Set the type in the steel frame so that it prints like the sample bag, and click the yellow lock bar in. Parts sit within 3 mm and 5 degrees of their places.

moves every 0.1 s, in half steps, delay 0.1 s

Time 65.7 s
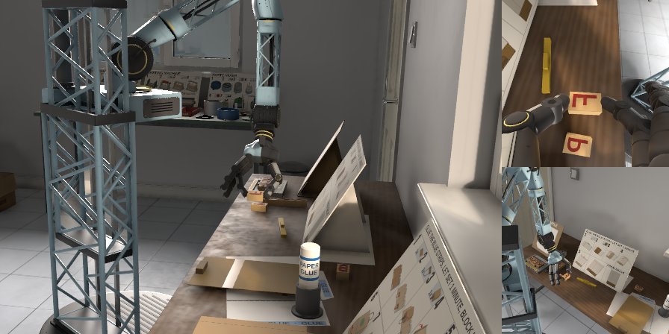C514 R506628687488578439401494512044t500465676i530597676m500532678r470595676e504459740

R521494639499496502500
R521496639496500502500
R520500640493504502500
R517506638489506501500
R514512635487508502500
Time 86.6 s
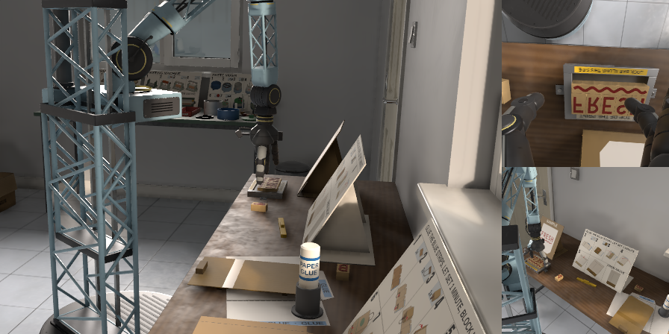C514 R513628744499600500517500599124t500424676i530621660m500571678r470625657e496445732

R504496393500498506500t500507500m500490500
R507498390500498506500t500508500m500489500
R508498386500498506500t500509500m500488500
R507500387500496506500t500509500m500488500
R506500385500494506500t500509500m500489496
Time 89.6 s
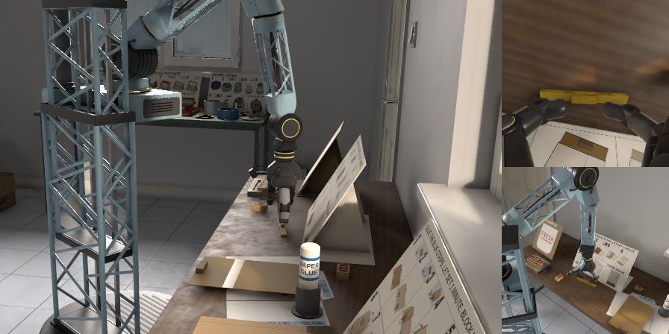C514 R525641656500600500499500600048t500463658i530625657m500535660r470623658e494460654

R500512500
R499506502
hold
hold
Rt500502500m500497500
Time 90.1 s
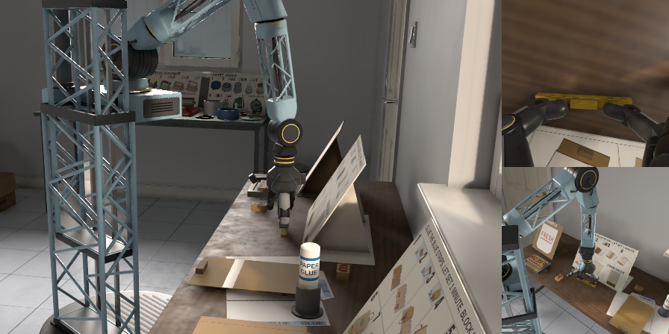C514 R525644656500600500499500600048t500463658i530625657m500535660r470623658e496462654

Rt500506500m500494500
Rt500509500m500491500
Rt500510500m500489500
Rt500510500m500495500
Rt500499499m500499499
Rt500500498i500497503m500494497r500499500
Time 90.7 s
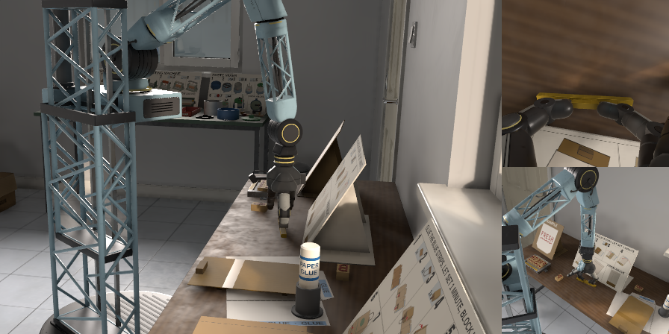C514 R525644656500600499499501600033t500471659i530625657m500527661r470623658e496462655

Rt500500498i500493506r500497502
Rt500502499i500493506m500494498r500497503
Rt500503499i500495504r500499501
Rt500504499i500494504m500495499r500500499
Rt500505498i500494505m500494498r500498502
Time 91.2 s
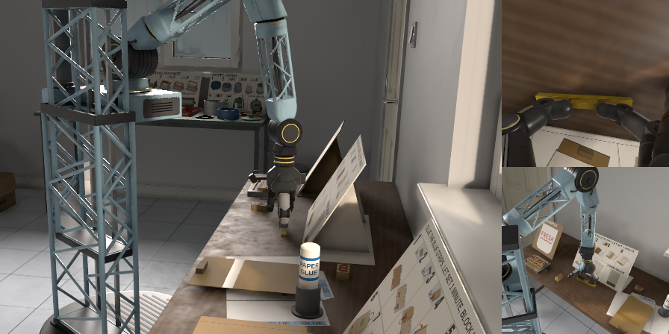C514 R525644656500600500499500600032t500470658i530618662m500525659r470618663e496462655

Ri500492505m500493498r500496503
R500500500t500506498i500493505r500492505
R500492500m500491497r500493505
R500480500t500507497i500494504r500493505
R495464503500502500500t500507497m500490496r500492505
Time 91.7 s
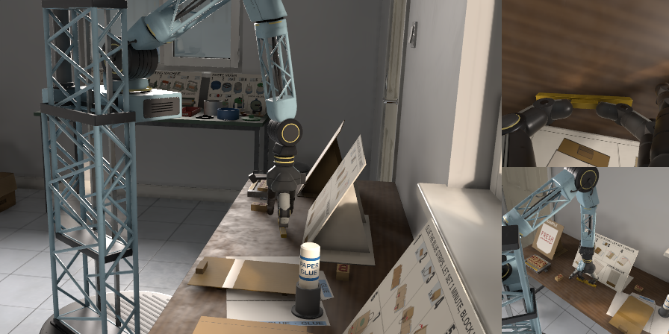C514 R525643656500600500499500600032t500470658i530609670m500525660r470610668e496462654

R491454508502504501500r500495503
R479442522500510503500i500497501
R463434537500518506500i500497501r500497501
R455426565501526508500i500497501
R453424586502528513500i500495502r500496502
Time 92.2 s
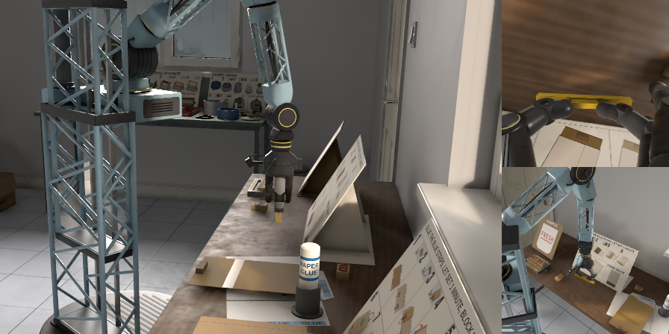C514 R521631659499600500506500600032t500470658i530602673m500525660r470603673e489451657

R457432606504524511500i500495502r500495502e467442548
R466442620503518508500i500495502e477452554
R473458630500512506500e493462570
R479472635r500498501e505474578
R483486630502500501500
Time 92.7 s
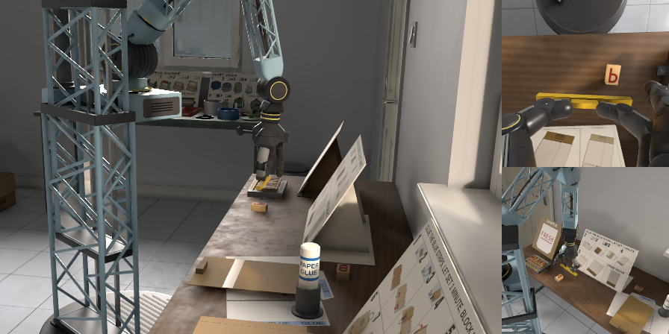C514 R511615685492600501525501597032t500470658i530595676m500525660r470596676e482436672

R487494617501498498500
R491502606501496496500
R493508594500496494500
R494510584500496494500
R495510577500496494500
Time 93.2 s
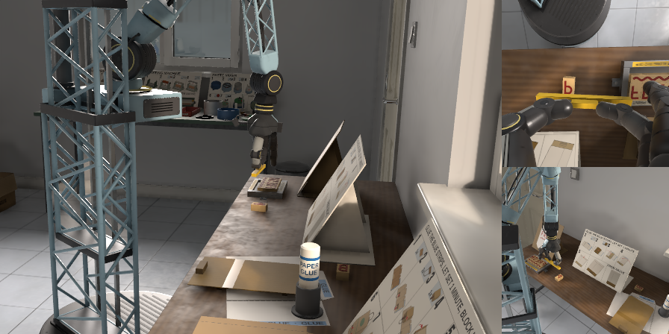C514 R508614714494600501523501597032t500470658i530595676m500525660r470595676e486434696

R496512573501494493500
R497514566501494493500
R496516560498496493500
R496516557498496493500
R496518560498496493500
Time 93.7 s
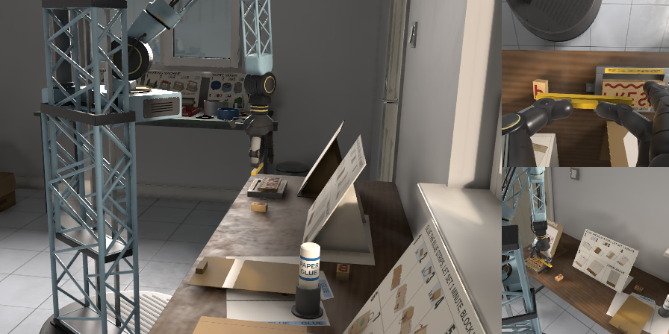C514 R508618731500600500520500598032t500470658i530595676m500525660r470595676e488435719

R496520554499496492500
R498522551499498492500
R497522550499498492500
R498522548498498493500
R498524548497496492500
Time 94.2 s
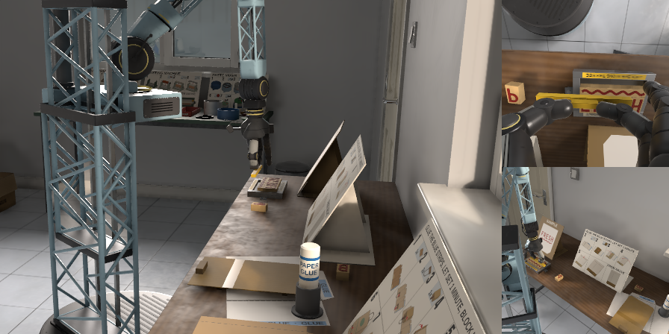C514 R507623745506600499517500598032t500470658i530595676m500525660r470595676e486439743

R499534554498498490500
R500542558498498490500
R502538549498500493500
R504528532
R504514514
